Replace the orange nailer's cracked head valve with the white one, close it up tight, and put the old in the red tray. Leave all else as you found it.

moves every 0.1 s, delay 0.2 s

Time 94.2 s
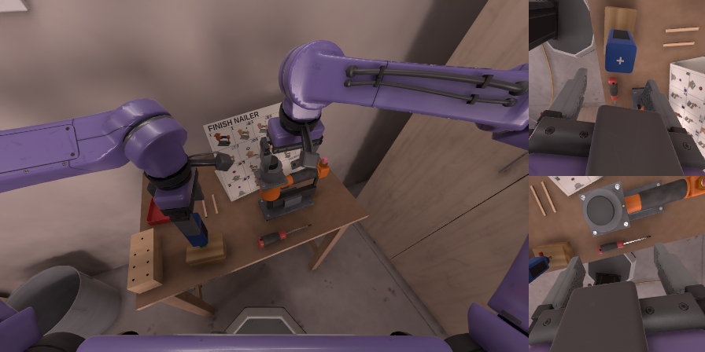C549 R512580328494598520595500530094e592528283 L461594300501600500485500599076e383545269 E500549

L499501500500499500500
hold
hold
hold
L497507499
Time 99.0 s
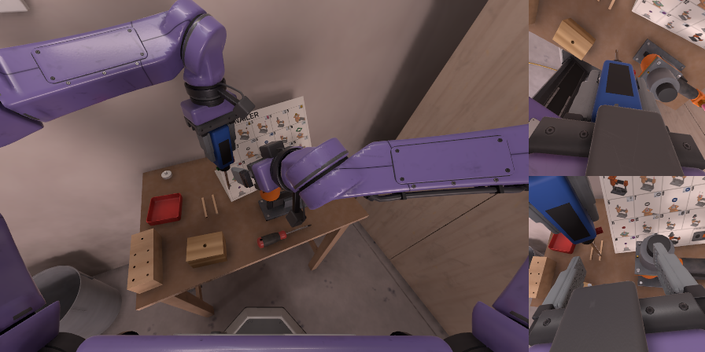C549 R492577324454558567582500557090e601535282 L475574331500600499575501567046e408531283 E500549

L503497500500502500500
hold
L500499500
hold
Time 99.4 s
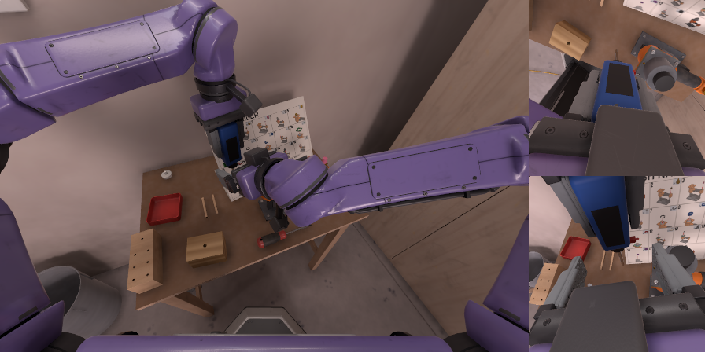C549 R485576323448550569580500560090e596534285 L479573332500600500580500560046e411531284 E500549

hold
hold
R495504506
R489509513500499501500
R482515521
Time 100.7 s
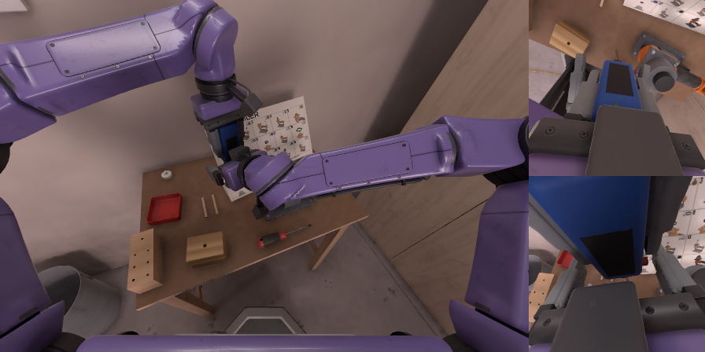C549 R476584333447550569580501560090e587538293 L479573332500600500580500560046e411531284 E500549

R500499500500500500466
hold
hold
hold
hold
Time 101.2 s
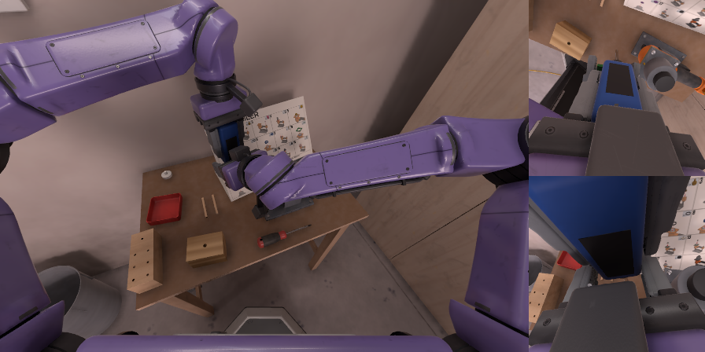C549 R476584333447550569580501560056e587538293 L479573332500600500580500560046e411531284 E500549

hold
R500500499500500500522
hold
hold
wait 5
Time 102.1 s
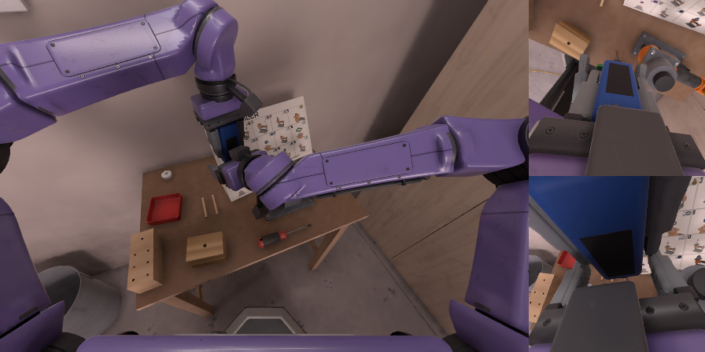C549 R476584333447550569580501560078e587538293 L479573332500600500580500560046e411531284 E500549

R503497497
R507493490
R516486482
R527480473e528492479
R539480476496502497500e536493473 L503495502
R548487486490504493500e538496471 L507489508
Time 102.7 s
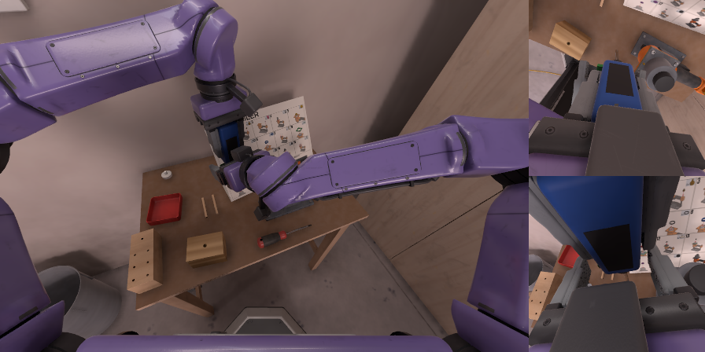C549 R478582331447550569580501560078e589537291 L479573332500600500580500560046e411531284 E500549

R555495499485506489500e536499472 L515485518
R559502508482507488500e533504475 L524483531
R560504514481507487500e529507479 L530487538
R561505517480508487500e524508483 L531494537
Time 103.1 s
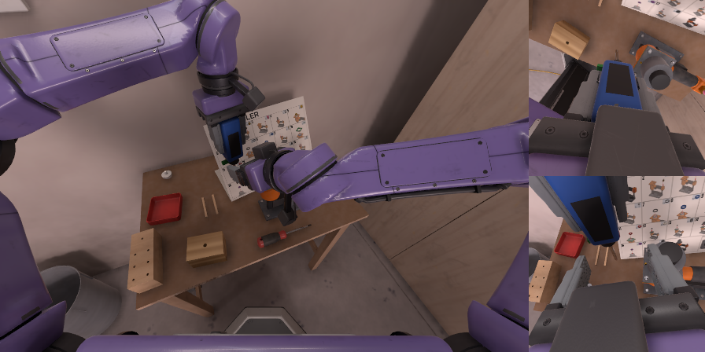C549 R492577326453558566582501558078e601536283 L480570334500600500580500560046e414530285 E500549

R562504521481509489500e519509486 L528500527
R562503525482510491500e517509488 L522504513
R562502529483511492500e514509491 L515505504
R562502532484512493500e509507495 L508503499
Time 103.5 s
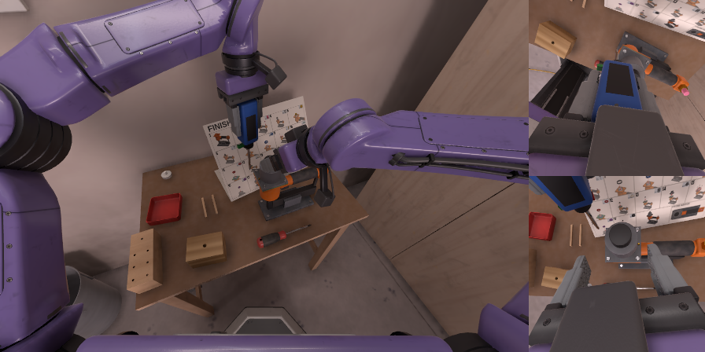C549 R511579331467576556586501550078e609538276 L490568345500600499580501560046e429530290 E500549

R562503535484513494500e504505499
R561503536484513494500e500503502
R560503536485513494500e497502505
R557502534486512494500e493500508
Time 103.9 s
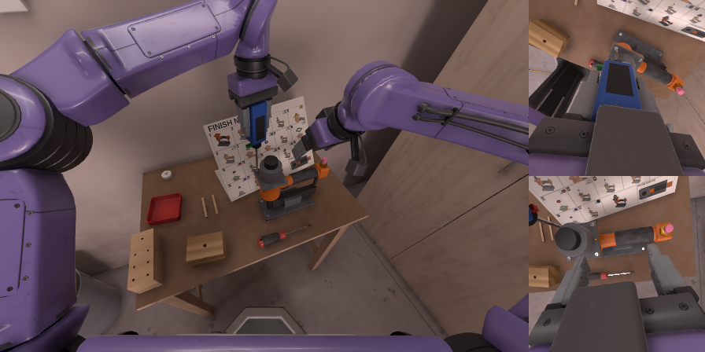C549 R531579341480588544592502539078e614541274 L494569347500600500580500560046e433531291 E500549

R550502529488511495500e492499509
R539501523490508496500e492498509
R526500515493506497500
R514500508
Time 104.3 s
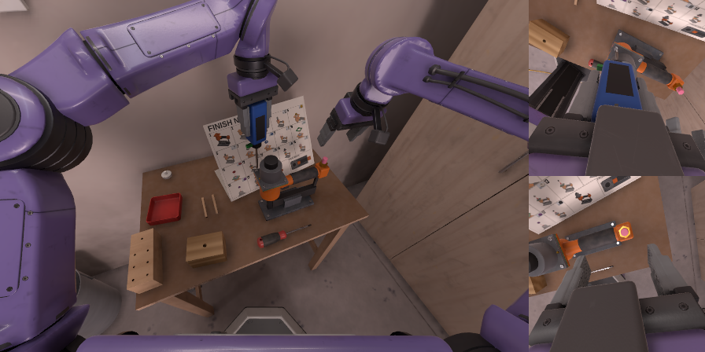C549 R550580353490595531597502526078e612541276 L494569347500600500580500560046e433531291 E500549

hold
hold
hold
hold
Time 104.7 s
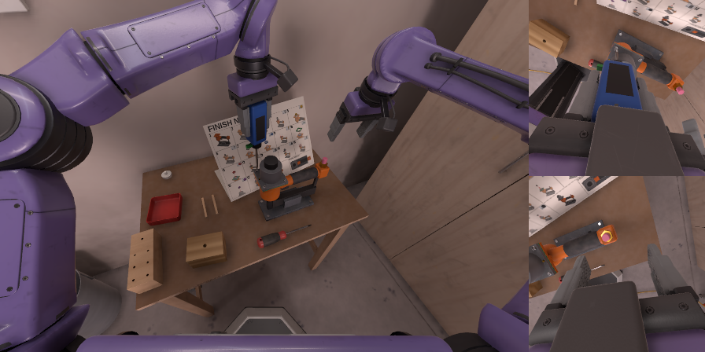C549 R556581357494597525598501521078e611541278 L494569347500600500580500560046e433531291 E500549

L500500499
L500503499
L499505498
L499505499
L499505499
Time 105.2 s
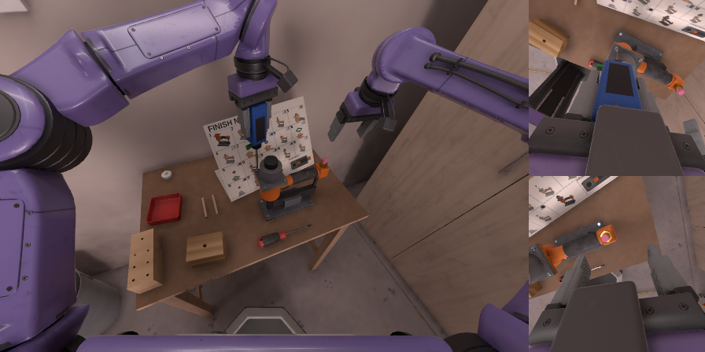C549 R556581357494597525598500520078e611541278 L494570347500600500580500560046e433531291 E500549

L500504499
L501505499
L501506500
L501507500
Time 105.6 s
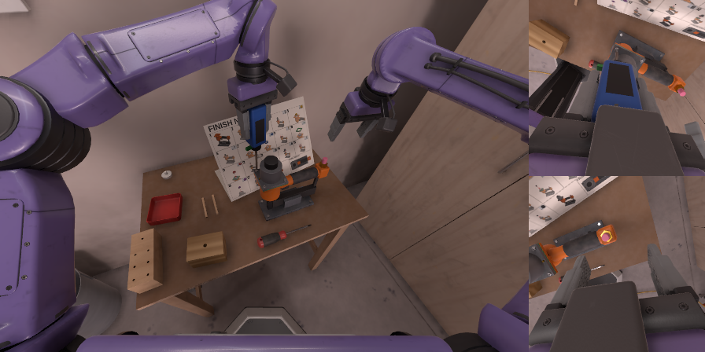C549 R556580357494597525598500520078e611541278 L493571347500600500580500560046e432531292 E500549

hold
L501508501499499500500
hold
hold
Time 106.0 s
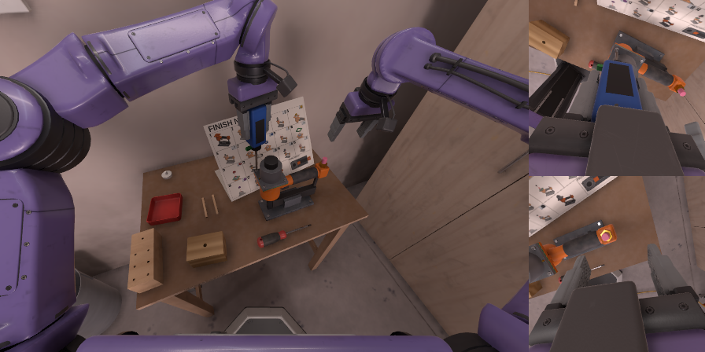C549 R556580357494597526598500520078e611541278 L493571347500600501580500560046e432531292 E500549

hold
L500508501
hold
hold
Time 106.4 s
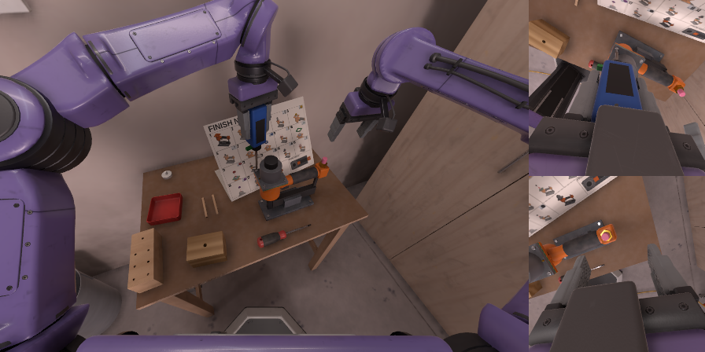C549 R556580357494597526598500520078e611541278 L494571347499600501580500560046e432531292 E500549

hold
hold
L501508501
hold
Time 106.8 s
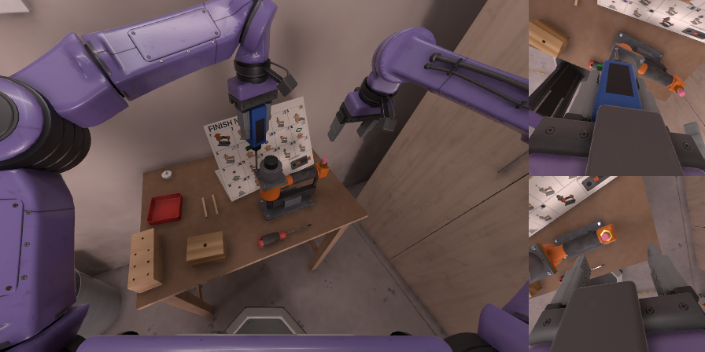C549 R556580357494597526598500520078e611541278 L493571347500600501580500560046e432531292 E500549

hold
hold
hold
hold
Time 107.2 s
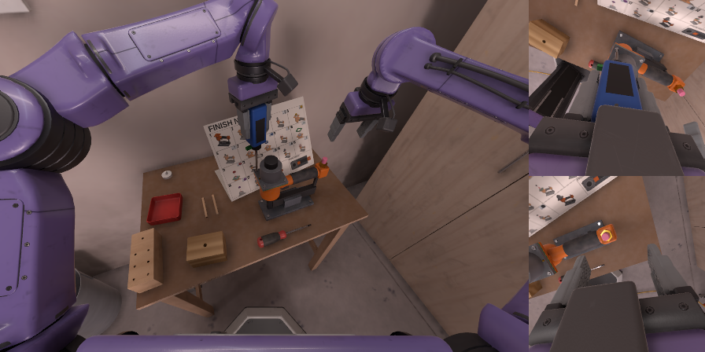C549 R556580357494597526598500520078e611541278 L494570347499600501580500560046e432531292 E500549

L500508501
hold
hold
hold
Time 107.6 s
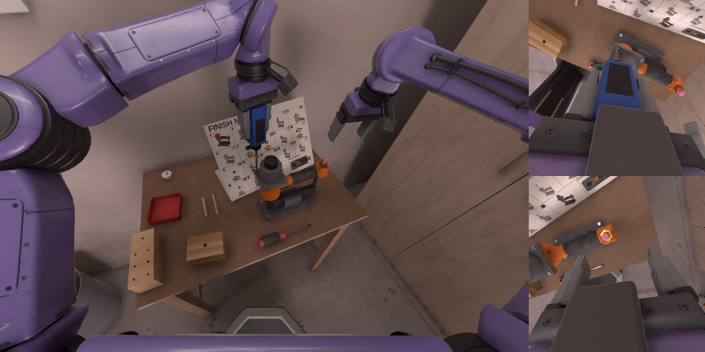C549 R556580357494597526598500520078e611541278 L493570347499600501580500560046e432531292 E500549

hold
L501508501
hold
hold
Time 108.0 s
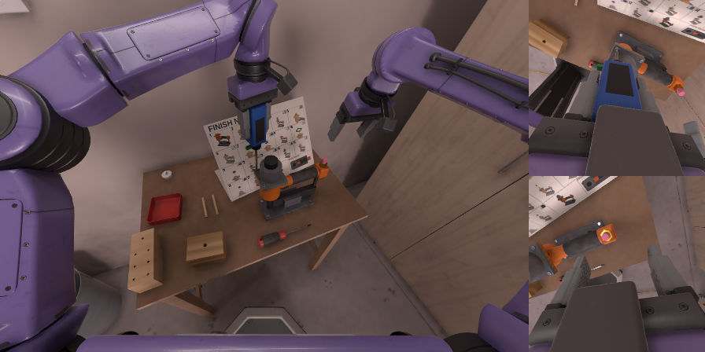C549 R556580357494597526598500520078e611541278 L493570347500600501580500560046e432531292 E500549

hold
hold
hold
L500508501
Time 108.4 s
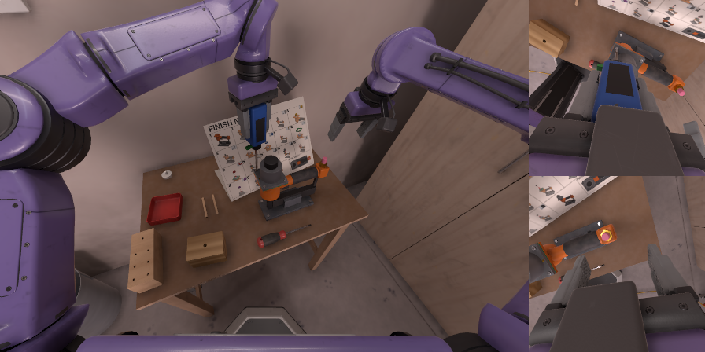C549 R556580357494597526598500520078e611541278 L494570347499600501580500560046e432531292 E500549

hold
hold
R500501501 L500502501
L501497502
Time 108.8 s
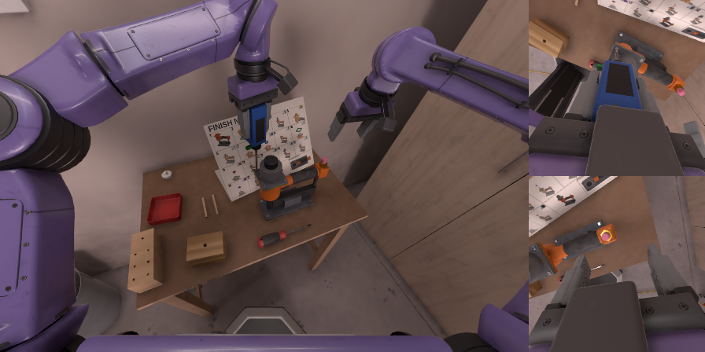C549 R556580357494597526598500520078e611541278 L493570347500600501580500560046e432531292 E500549

L503493507
L508490512
L516490518
L525493520
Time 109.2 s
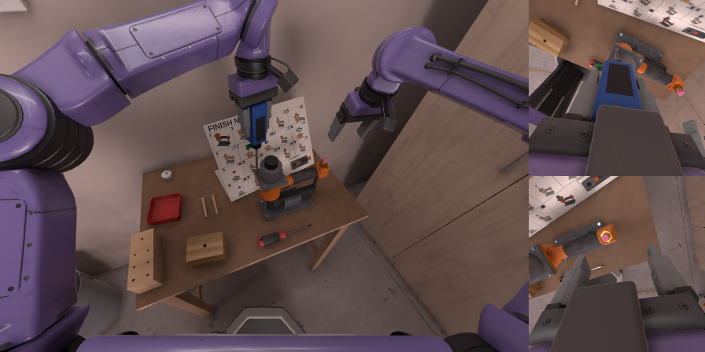C549 R556580357494597525598500520078e611541277 L494569347500600499580501560046e433531291 E500549

L530498516
L532501508
L528504500
L522504495
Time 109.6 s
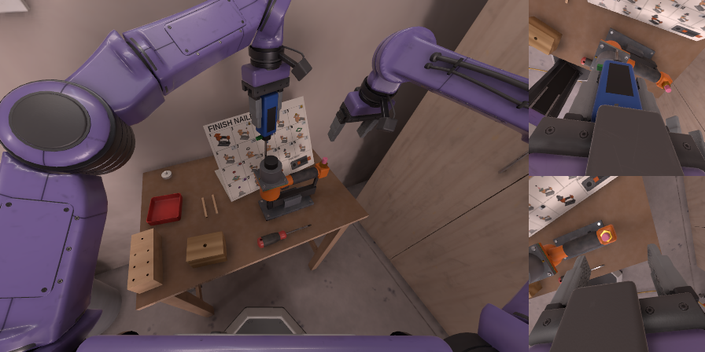C549 R556580357494597525598500520078e611541277 L501567353500600499580501560046e446533292 E500549

L513503495
hold
hold
hold
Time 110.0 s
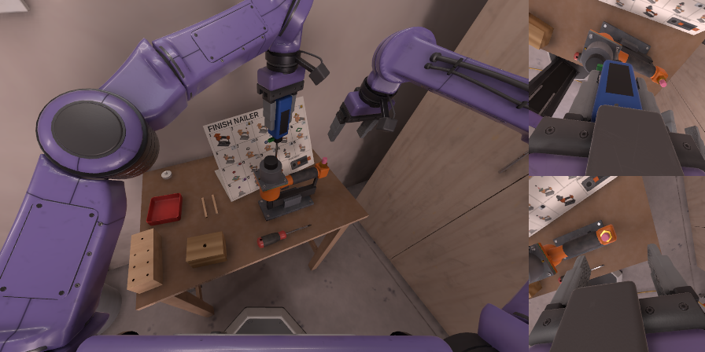C549 R556580357494597525598500520078e611541278 L508569353500600500580501560046e454535293 E500549

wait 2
L500498499
L500499499
L500502499
L500504499
L500505499
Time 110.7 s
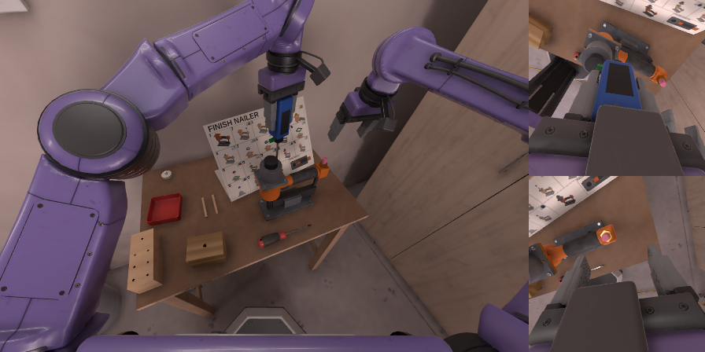C549 R556581357494597525598500520078e611541278 L509569352500600500580500560046e454535293 E500549

L499505499
L499504499
L499504500
L500504499
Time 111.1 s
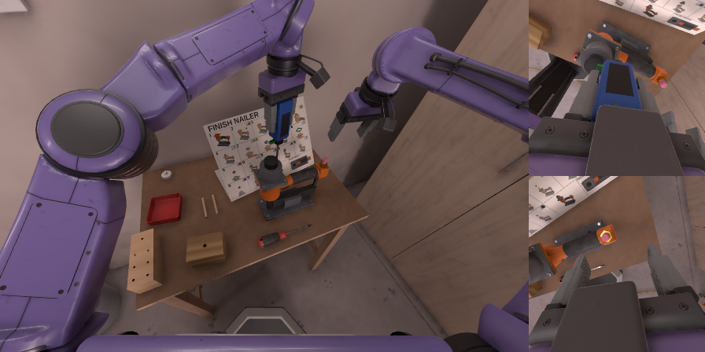C549 R556581357494597525598500520078e611541278 L509571352500600500580500560046e453535293 E500549

L500506499500501500500
hold
L500507500
hold
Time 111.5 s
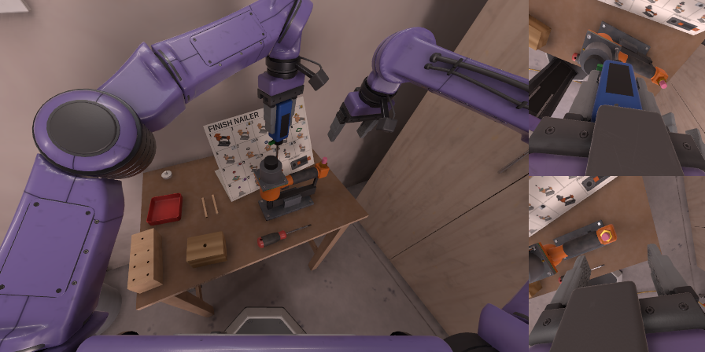C549 R556580357494597526598500520078e611541278 L509571353500600501580499560046e452535294 E500549

hold
hold
L501508501
hold
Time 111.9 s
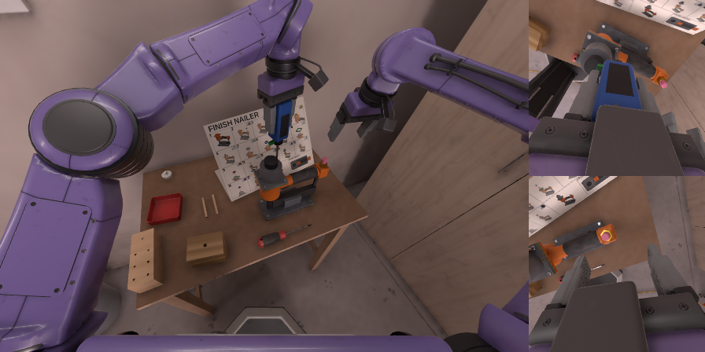C549 R556580357494597526598500520078e611541278 L508571353500600501580499560046e451535294 E500549

hold
hold
L500508501
hold
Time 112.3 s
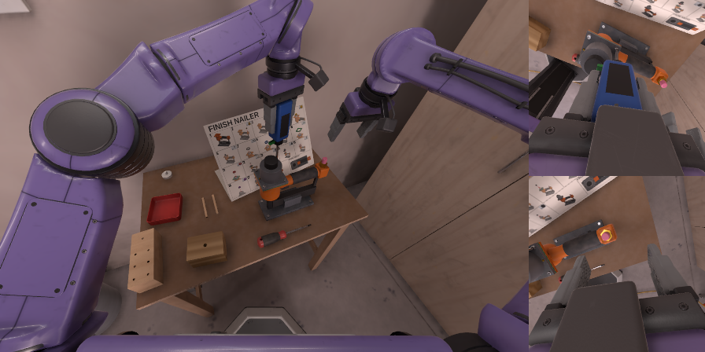C549 R556580357494597526598500520078e611541278 L509571353500600501580499560046e452535294 E500549

hold
hold
L501508501
hold
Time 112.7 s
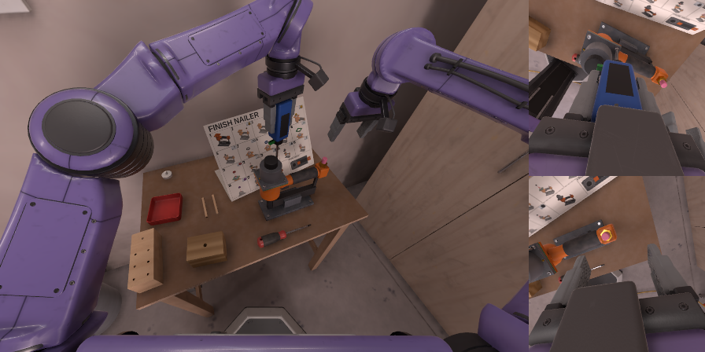C549 R556580357494597526598500520078e611541278 L508571353500600502580499560046e451535294 E500549

hold
L500508501
hold
hold
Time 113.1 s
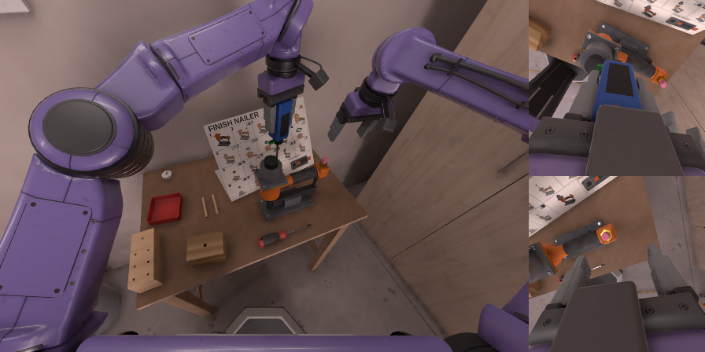C549 R556580357494597526598500520078e611541278 L509570353500600502580499560046e452535294 E500549

hold
L501508501
hold
hold
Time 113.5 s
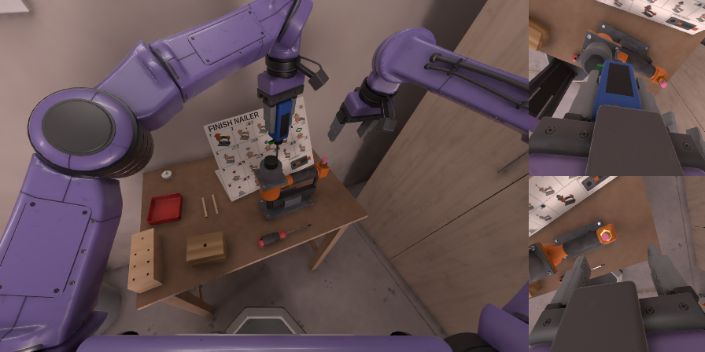C549 R556580357494597526598500520078e611541278 L508570353500600501580499560046e451535294 E500549

L501508501
hold
hold
hold
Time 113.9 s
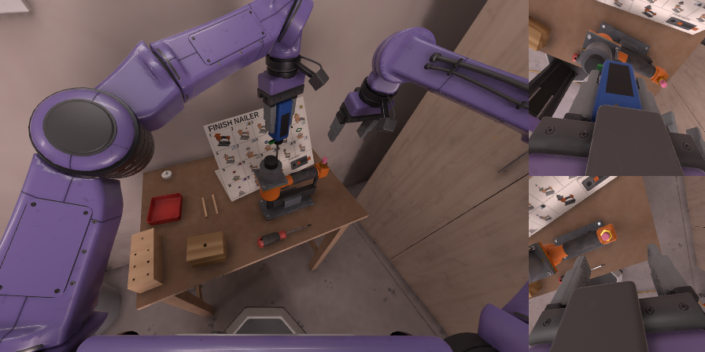C549 R556580357494597526598500520078e611541278 L509570353500600501580499560046e452535294 E500549

hold
L501508501
hold
hold
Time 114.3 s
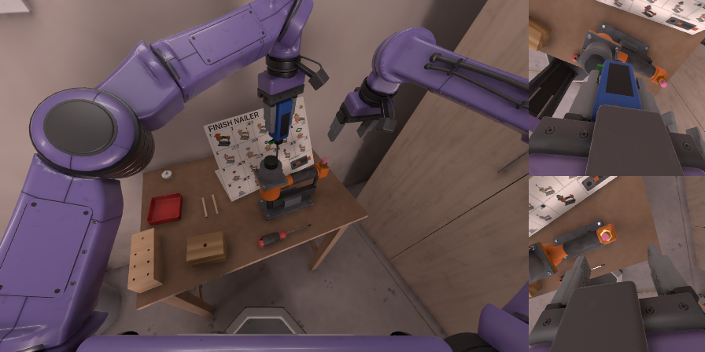C549 R556580357494597526598500520078e611541278 L509570353500600501580499560046e452535294 E500549

hold
hold
hold
hold
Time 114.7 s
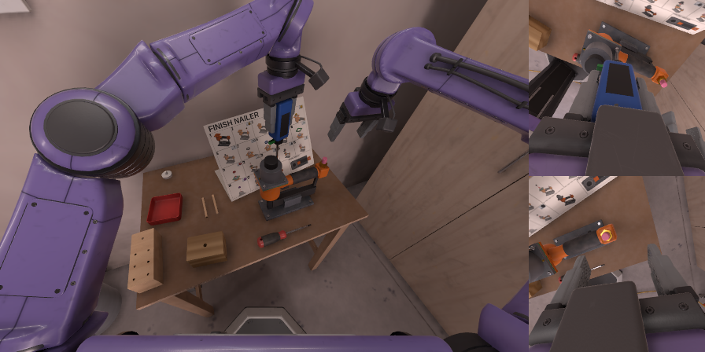C549 R556580357494597526598500520078e611541278 L509570353500600501580499560046e452535294 E500549

L500503501
L502497501
L506494498
L513490493
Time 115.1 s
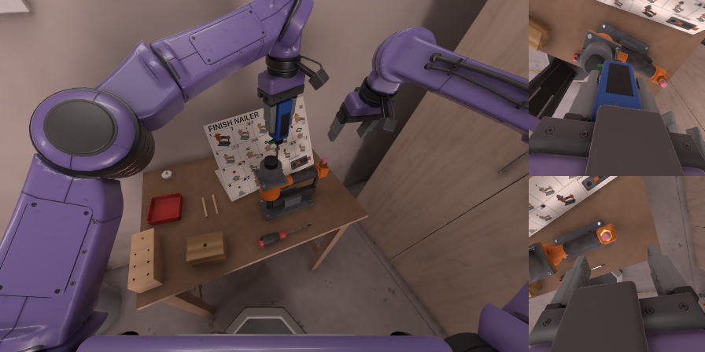C549 R556580357494597526598500520078e611541278 L509570353500600501580499560046e452535294 E500549

L519489482
L524490472
L517496468
L508501469
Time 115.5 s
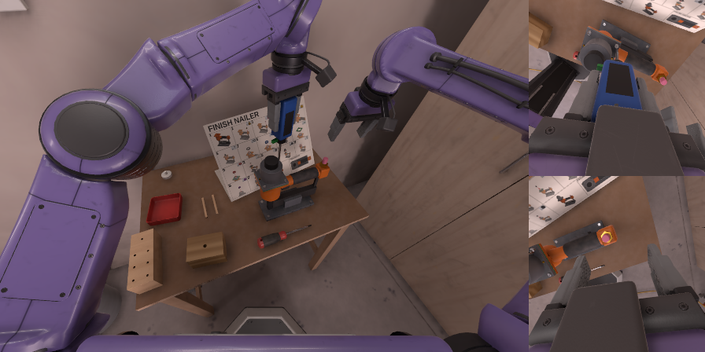C549 R556580357494597525598500520078e611541277 L512568350499600500580500560046e456534291 E500549

L499503473
L495504478
L495503485
hold
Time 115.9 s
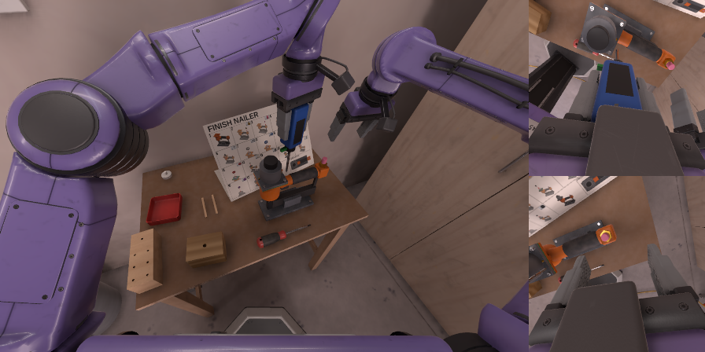C549 R556580357494597525598500520078e611541278 L516568341500600501580500560046e450531291 E500549

hold
hold
hold
hold
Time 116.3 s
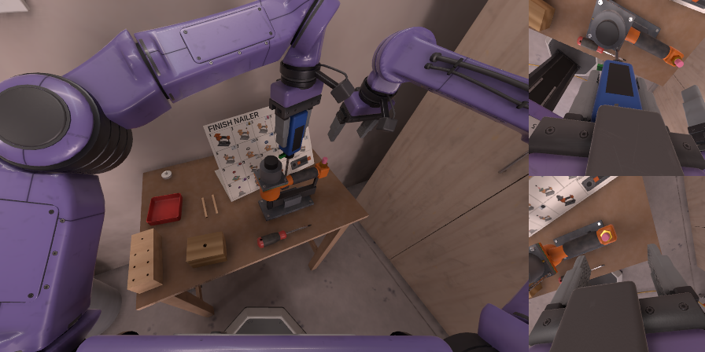C549 R556580357494597525598500520078e611541278 L515569337500600500580500560046e446531291 E500549

L499500499
L499503499
L499505499
L499506499
L500505499
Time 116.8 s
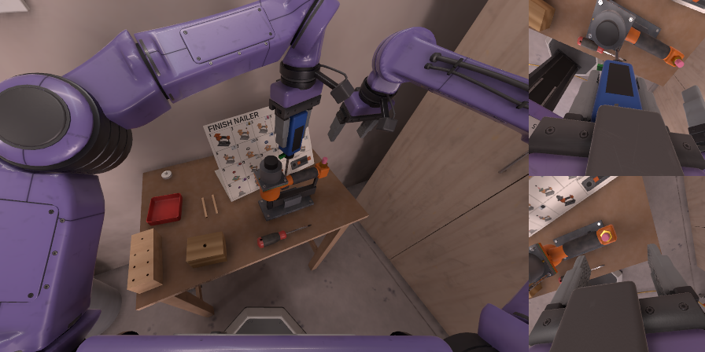C549 R556580357494597525598500520078e611541278 L515569337500600500580500560046e446531291 E500549

L500504499
L500504499
L500506500
hold
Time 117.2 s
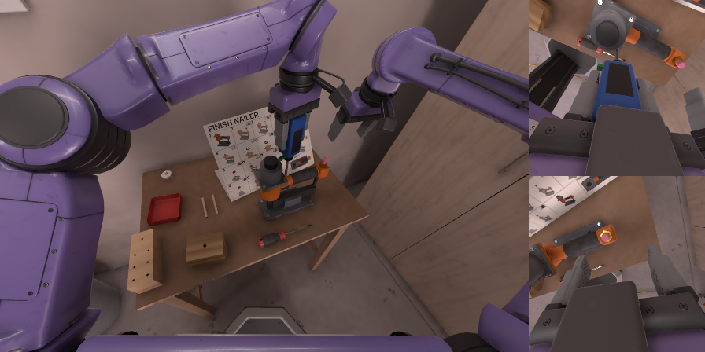C549 R556580357494597525598500520078e611541278 L515571337500600500580499560046e445531292 E500549

L500507500
hold
hold
hold
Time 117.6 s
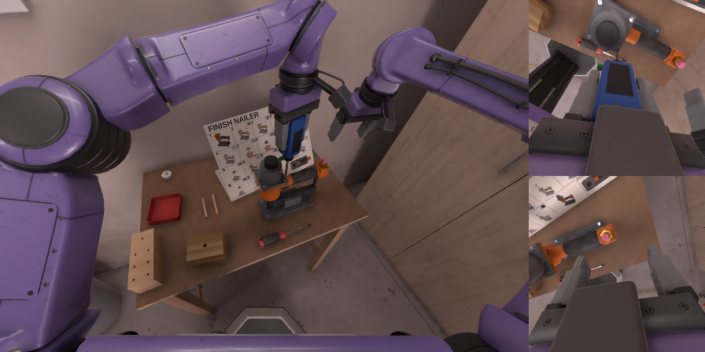C549 R556580357494597525598500520078e611541278 L515571337500600501580499560046e445531292 E500549

hold
L500507501
hold
hold
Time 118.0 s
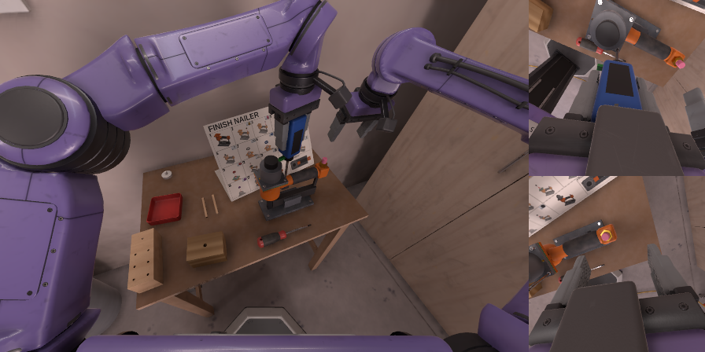C549 R556580357494597526598500520078e611541278 L515571337500600501580499560046e445531292 E500549

hold
hold
hold
hold
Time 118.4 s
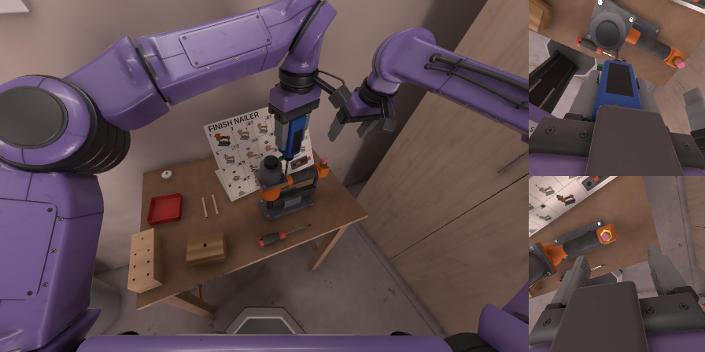C549 R556580357494597526598500520078e611541278 L515571337501600501580499560046e445531292 E500549

hold
L500508501
hold
L500508501
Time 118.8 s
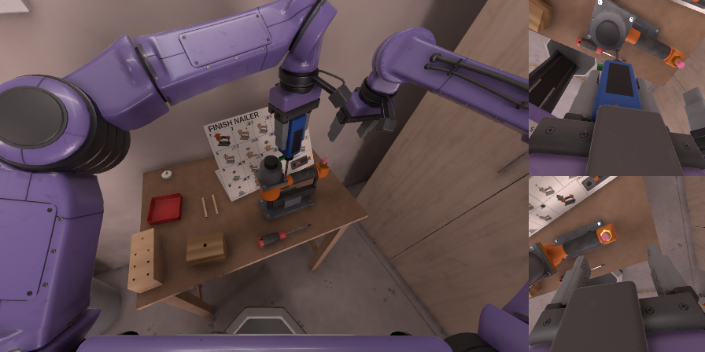C549 R556580357494597526598500520078e611541278 L515571337501600501580499560046e445531292 E500549

hold
L500508501
hold
L500508501
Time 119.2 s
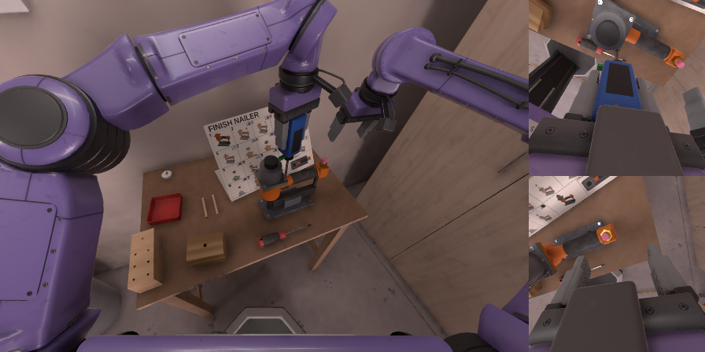C549 R556580357494597526598500520078e611541278 L515571337501600501580499560046e445531292 E500549

hold
L500508501
hold
hold
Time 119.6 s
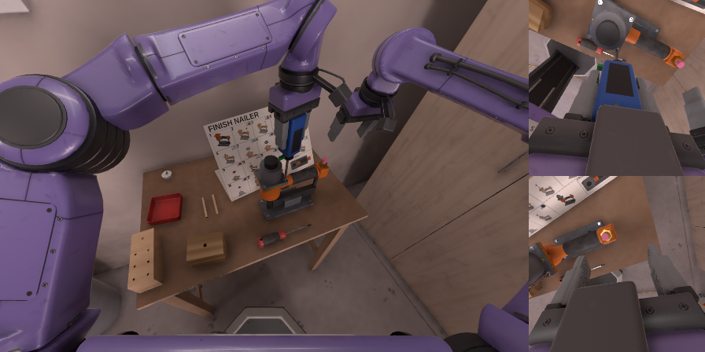C549 R556580357494597526598500520078e611541278 L515570337501600501580499560046e445531292 E500549

hold
hold
hold
L500508501
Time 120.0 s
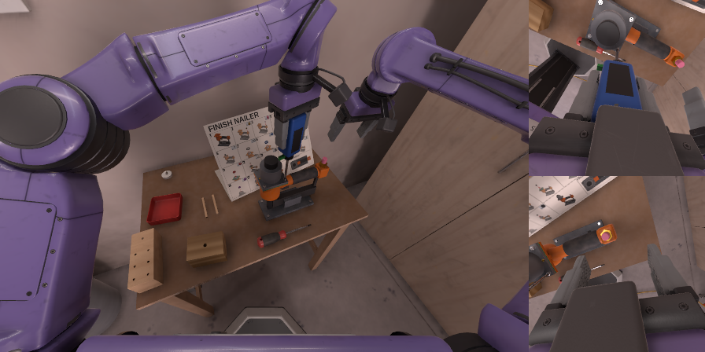C549 R556580357494597526598500520078e611541278 L515570337501600501580499560046e445531292 E500549

hold
hold
L500503501
L500498500
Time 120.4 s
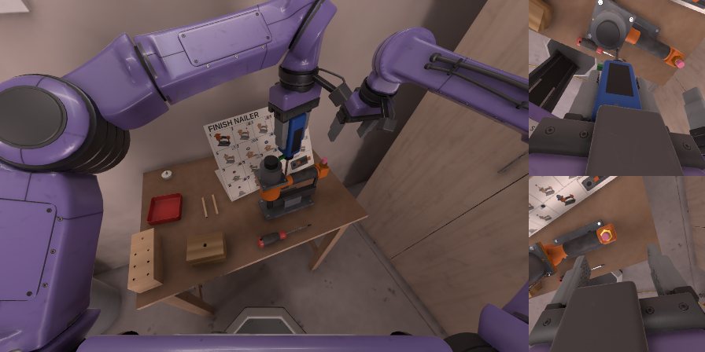C549 R556580357494597526598500520078e611541278 L514570337501600501580499560046e445531292 E500549

L497494495
L493491488
L483489480
L473491474
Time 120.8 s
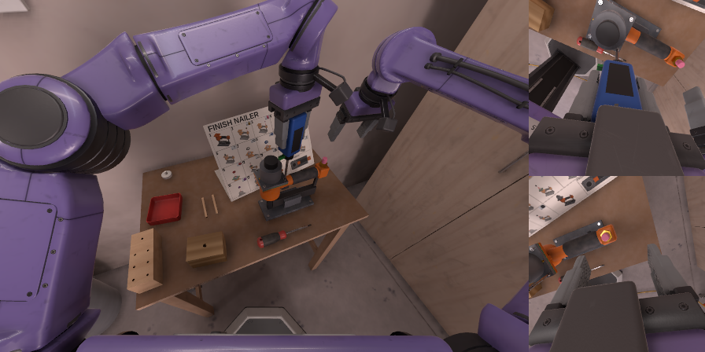C549 R556581357494597525598500520078e611541277 L514570337500600500580500560046e445531291 E500549

L468496481
L468501491
L472504501
L478504505
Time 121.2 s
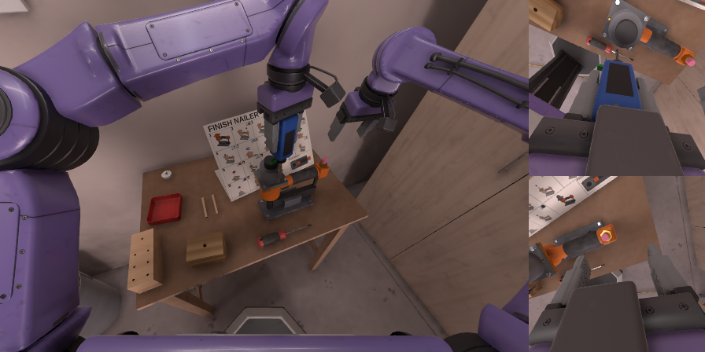C549 R556580357494597525598500520078e611541278 L508567330500600501580499560046e436528290 E500549

L486503504
hold
hold
hold
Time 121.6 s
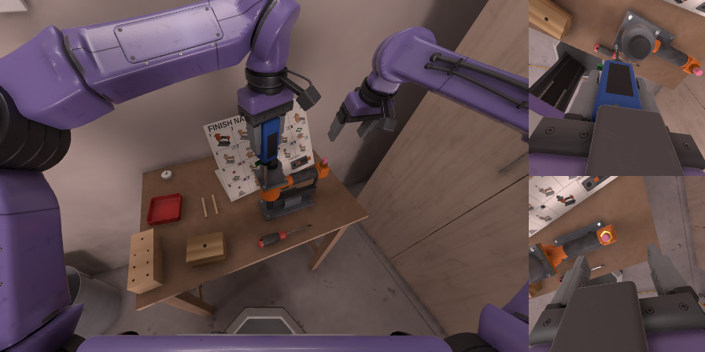C549 R556581357494597525598500520078e611541277 L500569331500600500580500560046e428529289 E500549

hold
L500500499500499500500
L500503499
L500505499
L500506499
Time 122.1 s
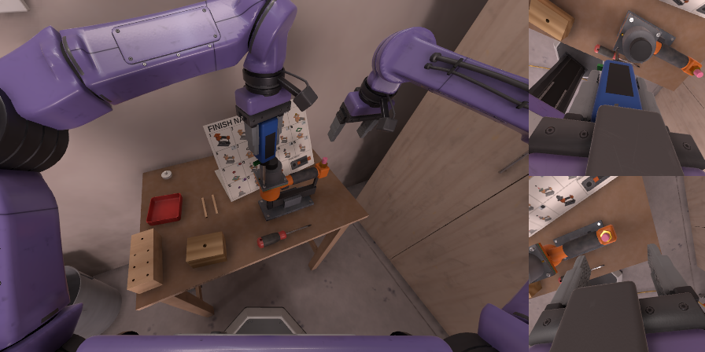C549 R556581357494597525598500520078e611541277 L499569331500600500580500560046e428529289 E500549

L500505500
L500504500
L500505500
L500506500
